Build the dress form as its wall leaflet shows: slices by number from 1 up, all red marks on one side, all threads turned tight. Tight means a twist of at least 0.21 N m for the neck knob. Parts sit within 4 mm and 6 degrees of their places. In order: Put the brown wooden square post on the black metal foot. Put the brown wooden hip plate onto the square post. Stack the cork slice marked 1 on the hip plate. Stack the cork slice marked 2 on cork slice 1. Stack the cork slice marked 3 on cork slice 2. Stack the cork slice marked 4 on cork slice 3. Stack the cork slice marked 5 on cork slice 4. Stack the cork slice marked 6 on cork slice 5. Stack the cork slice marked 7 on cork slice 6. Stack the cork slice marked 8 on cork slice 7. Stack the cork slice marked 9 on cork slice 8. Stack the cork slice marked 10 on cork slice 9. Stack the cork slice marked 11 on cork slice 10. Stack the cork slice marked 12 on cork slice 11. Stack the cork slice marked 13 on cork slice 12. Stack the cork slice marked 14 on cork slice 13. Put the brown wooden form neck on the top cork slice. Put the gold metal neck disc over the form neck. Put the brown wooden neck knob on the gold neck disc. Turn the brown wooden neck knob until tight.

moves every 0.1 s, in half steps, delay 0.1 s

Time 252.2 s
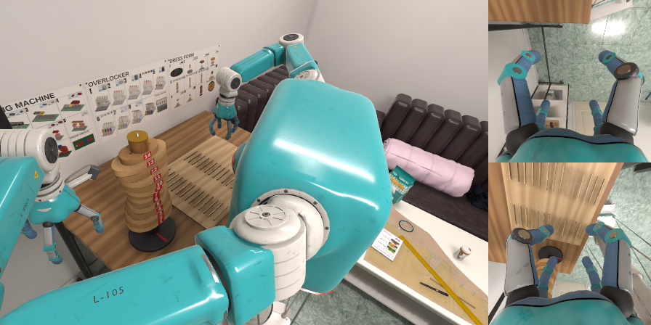C540 R500646469499600500544500410066t500460623i540500623m500539623r461500623e557571509 L423623330498600501598501520107t500560623i560500623m500440623r439500623e448572260

R559564554502494500500
R558564552500494500500
R561566554500494500500
R561566554500492502500
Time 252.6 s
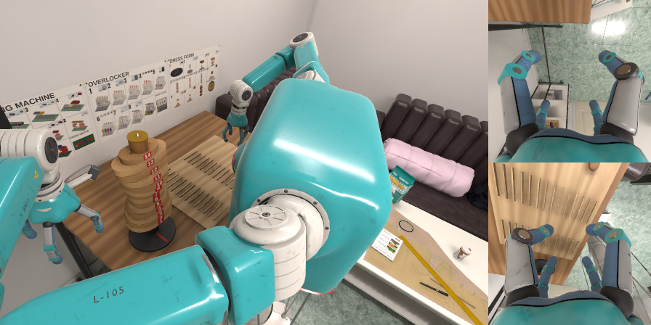C540 R513661481500600500549500413066t500460623i540500623m500539623r461500623e567569508 L423623330498600501598502520107t500560623i560500623m500440623r439500623e448572260

R559566554500492502500
R558566552502494500500
R558568552502494500500
R556570551500494500500
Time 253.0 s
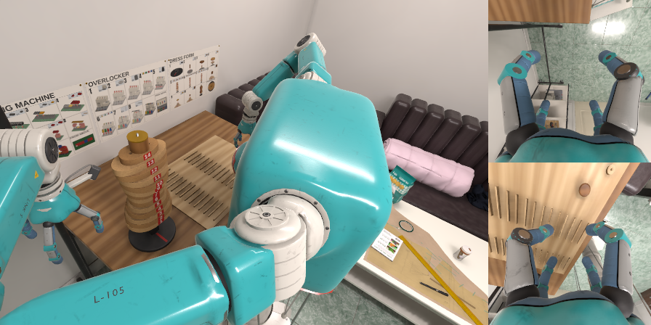C540 R526677493500600500554500416066t500460623i540500623m500539623r461500623e573570507 L423623330498600501598502520107t500560623i560500623m500440623r439500623e448572260

R551572547500494500500
R539574534
R526574522502498500500e488550502
R514564510
